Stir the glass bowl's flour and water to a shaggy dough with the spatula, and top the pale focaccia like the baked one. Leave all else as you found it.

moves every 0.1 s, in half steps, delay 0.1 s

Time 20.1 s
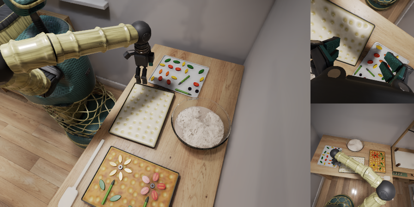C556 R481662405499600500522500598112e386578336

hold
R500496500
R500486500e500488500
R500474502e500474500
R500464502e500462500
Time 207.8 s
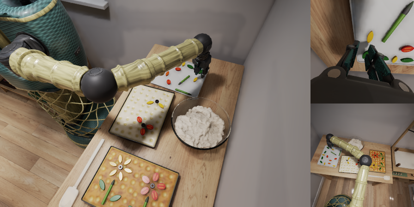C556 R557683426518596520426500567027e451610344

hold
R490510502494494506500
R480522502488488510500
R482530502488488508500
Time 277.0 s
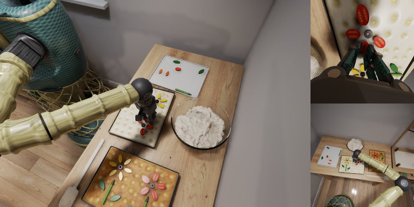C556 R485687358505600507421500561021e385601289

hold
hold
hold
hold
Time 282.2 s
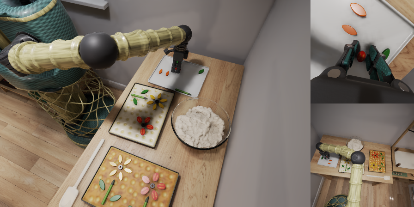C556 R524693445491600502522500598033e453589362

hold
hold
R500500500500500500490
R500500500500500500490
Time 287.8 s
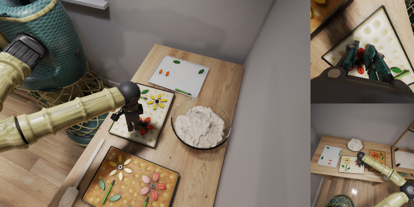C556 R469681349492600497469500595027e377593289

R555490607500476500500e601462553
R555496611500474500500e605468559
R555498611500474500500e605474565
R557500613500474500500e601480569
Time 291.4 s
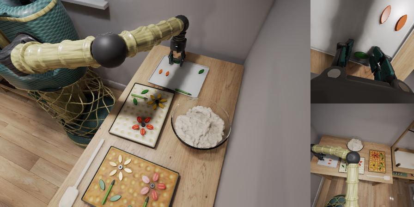C556 R525692458497600492406500535056e459597370

hold
hold
hold
hold
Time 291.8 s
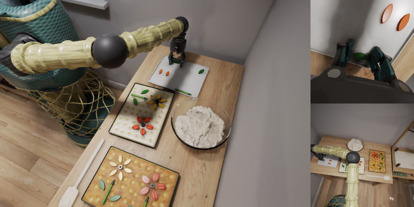C556 R525693457497600492406500535056e459597370

hold
R500500500500500500487
hold
hold
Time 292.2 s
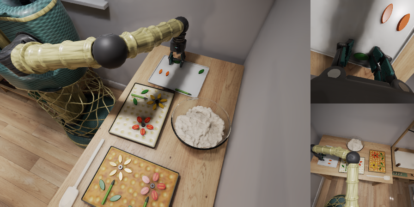C556 R525693457497600492406500535054e459597370

hold
R500490500
R500470500
R492452490500498500500
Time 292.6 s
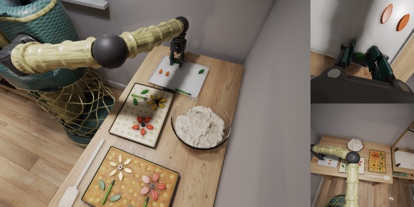C556 R525691457497600492406500535044e458595370

R478442470500492500500e476468462
R459450444500484500500e465470434
R443470419500476500500e453476409
R433488405500472500500e445484397
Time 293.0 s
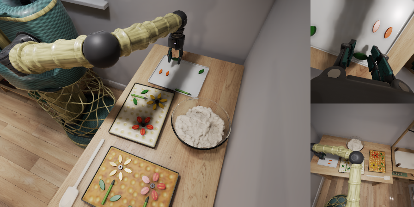C556 R519680448498600492403500526044e450589357

R431494401498472500500e439488397
R431494401498472502500e435492399
R429496401500472502500e431498401
R429498401500470502500e425502401
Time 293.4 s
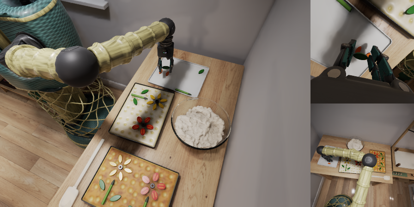C556 R504679427500600491400501505044e436587334

R429500401498470502500e421506405
R431502401498472502500e415508409
R429500401498472502500e409512411
R429500401498472502500e405520413
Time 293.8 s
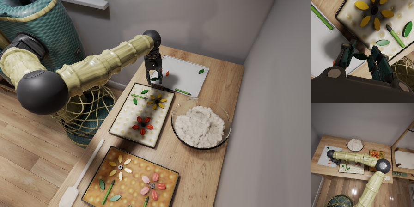C556 R488679405502600491402501483044e417589313

R431502401500470502500e397524415
R429506401500470502500e391528421
R429508401498472502500e387534425
R433510405498474502500e387538433
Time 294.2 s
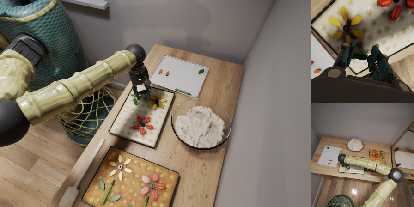C556 R473679383504600492408501461044e393595295

R439510413498474502500e393542443
R449510429498478502500
R463506448498486500500
R478504470498492500500
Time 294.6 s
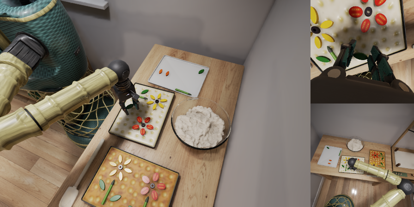C556 R461681365505600493416501446044e373603285

hold
hold
R500500502500500502500
R500500500
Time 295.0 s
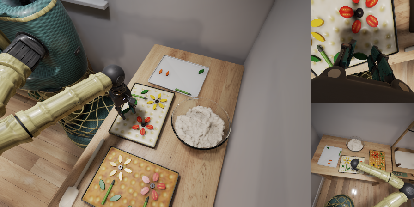C556 R459682363505600493417500444044e371604284

hold
hold
hold
R500510502
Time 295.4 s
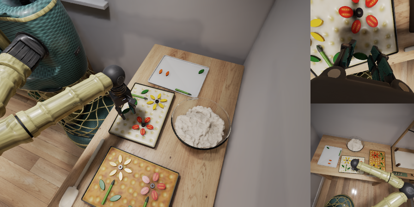C556 R459682363505600493417500444044e371604284

R500522502
R500526500
R498524500
R498514502
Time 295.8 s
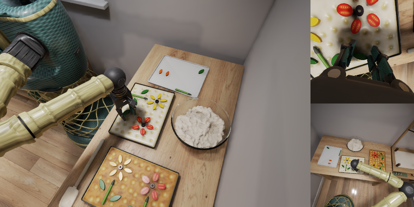C556 R459685363505600493417500444044e372605284

hold
hold
hold
hold
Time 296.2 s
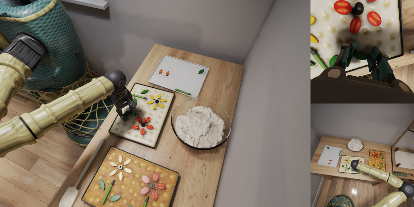C556 R459687363505600493417500444044e372605284

hold
hold
hold
R500500500500500500506
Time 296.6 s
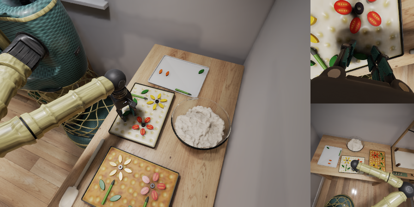C556 R459687363505600493417500444044e372605284

hold
R500498500
R502482502
R504464504e498492502
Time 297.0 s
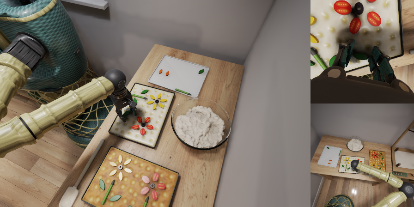C556 R459687363505600493417500444050e372605284

R528460516500512500500e526482512
R560468529502528502500
R592480541502538502500
R607490549504544502500e609466553
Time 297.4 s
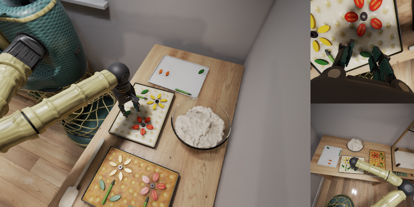C556 R468679367503600493410500456050e385598290

R609494551504546500500e609476557
R611498551504548498500e605482561
R611500551504548498500e599484565
R611502551504546498500e593492565
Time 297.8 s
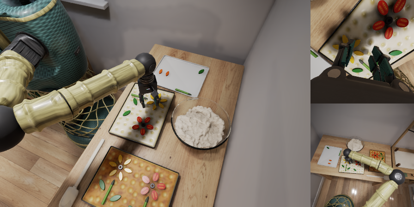C556 R492678378500600495400499490050e408593304

R611500551504546498500e589496567
R609504551504548498500e585500571
R605506547504544496500e577504569
R594508543504540496500e569510563
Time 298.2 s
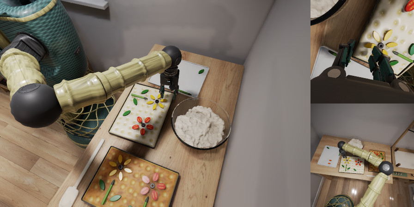C556 R513679388499600498402499522050e423593316

R572506533502532496500e551508549
R550506521502522498500
R526502510502512498500
R508500502
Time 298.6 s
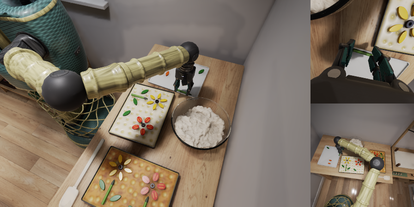C556 R530680396499600500410499544050e435595328

hold
hold
hold
hold
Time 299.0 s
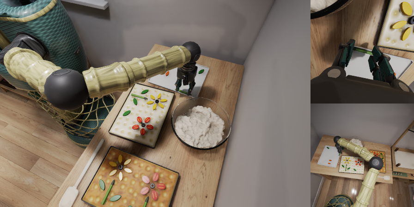C556 R531680396500600500411500546050e435595328

hold
hold
hold
hold
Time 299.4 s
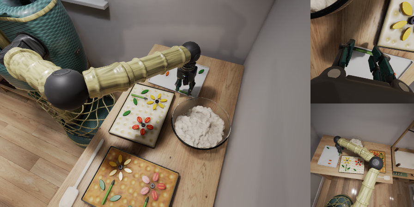C556 R531680396500600500411500546050e435595328

hold
R500500502500500500460
R500500502500500500460
R500500500500500500460
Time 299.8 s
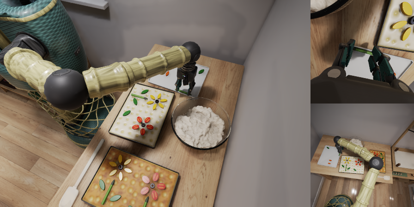C556 R531681396500600500411500546036e435595328

R500500500500500500476
hold
hold
R498506502498500500500
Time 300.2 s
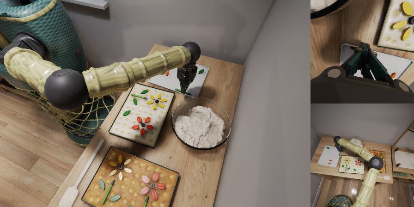C556 R531681396500600500411500546000e435595328

R496516504496500502500
R494526508496500502500
R494534508496500502500
R494534506496502502500e510514506
